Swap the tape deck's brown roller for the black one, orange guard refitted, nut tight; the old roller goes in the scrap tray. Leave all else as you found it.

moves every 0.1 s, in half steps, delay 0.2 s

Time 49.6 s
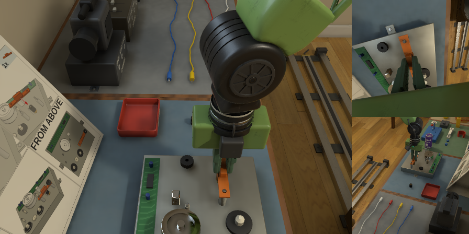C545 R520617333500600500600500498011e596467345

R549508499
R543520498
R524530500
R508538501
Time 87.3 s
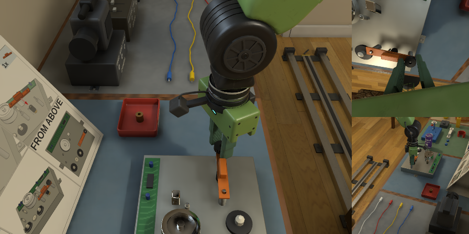C545 R520620344500600500456500590030e594468352

R502488500500484500500
R502480500500468500503
R500484500500446500500
R498496500500430500500
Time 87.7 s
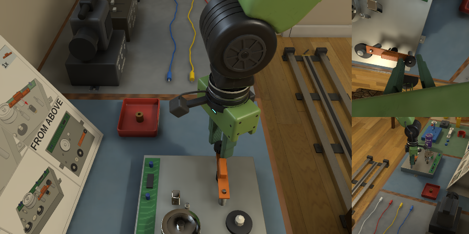C545 R520618344500600500449500586030e596467352

R500500500500422500500
R502500500500420500500
R500500500500422500500
R500500500500422500500
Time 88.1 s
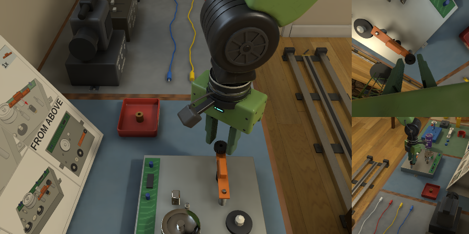C545 R520617344500600500412500547032e596467352

R500500500500422500500
R500500500500422500500
R500500500500422500500
R500500500500422500500
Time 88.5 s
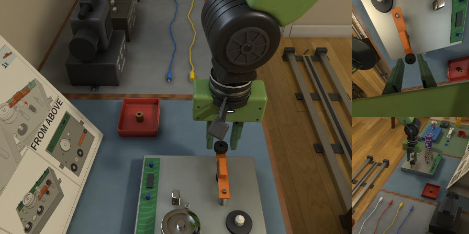C545 R520617344500600500401500489032e596466352

R500500500500422498500
R500500500500420498500
R500500500500420500500
R500498500500422500500
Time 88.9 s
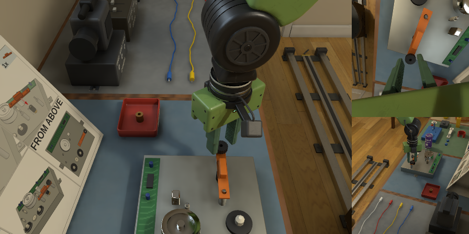C545 R520617344500600500424500435032e596467352

R500500500500422500500
R500500500500422500500
R500500500500422500500
R500500500500422500500
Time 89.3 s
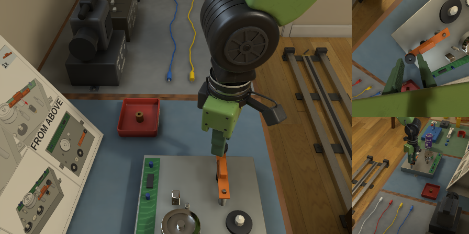C545 R520617344500600500475500403032e596467352

R500500500500422500500
R500500500500420500500
R500500500500420500500
R500500500500422500500
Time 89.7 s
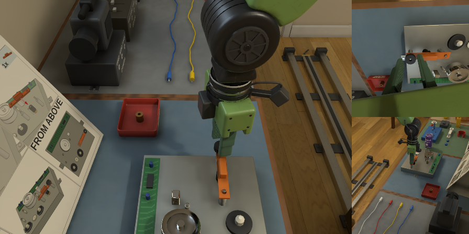C545 R520617344500600500534500406032e596466352

R500500500500422500500
R500500500500422500500
R500500500500422500500
R500500500500422500500
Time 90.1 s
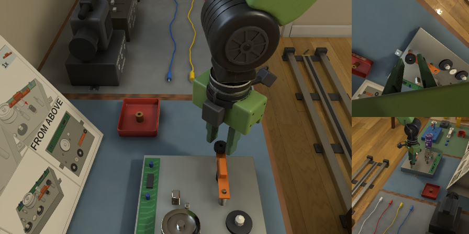C545 R520617344500600500582500442032e596466352

R500500500500422500500
R500500500500422500500
R500500500500420500500
R500500500500420500500
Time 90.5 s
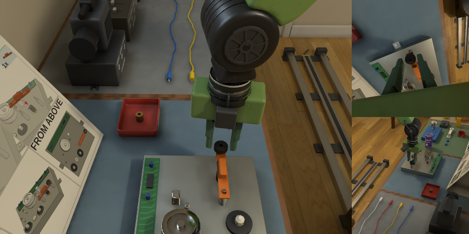C545 R520617344500600500600500499032e596467352

R500500500500422500500
R500500500500422500500
R500508500500432500500
R500518500500450500500
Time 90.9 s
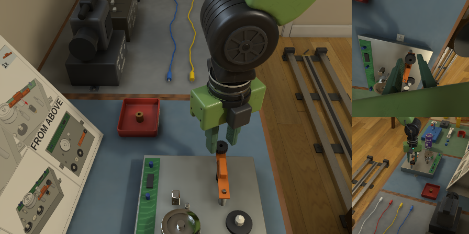C545 R520617344500600500583500556032e596467352

R500518500500472500500
R500508500500490500500
R500502500
R500502500500500500468
